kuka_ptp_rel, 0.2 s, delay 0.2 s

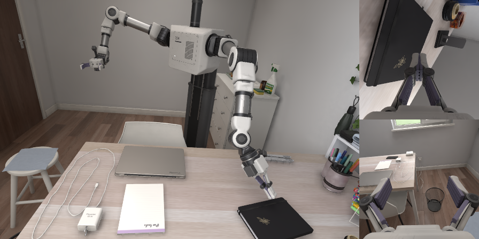R joints 123 49 107 89 -62 9, 589 -336 1056, 72 69 -7, 69 -72 -4, 96. L joints 95 43 61 83 35 -137, 498 789 838, -1 73 -68, 0 68 73, 0. Torso joints 733. Camera 1125 877 1353, -68 -59 -44, -68 72 8

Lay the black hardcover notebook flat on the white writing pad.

R: PTP_REL {A1 0.00, A2 -0.08, A3 0.00, A4 0.07, A5 0.00, A6 0.00}
L: PTP_REL {A1 -0.30, A2 0.00, A3 -0.44, A4 0.45, A5 -0.17, A6 -0.40}
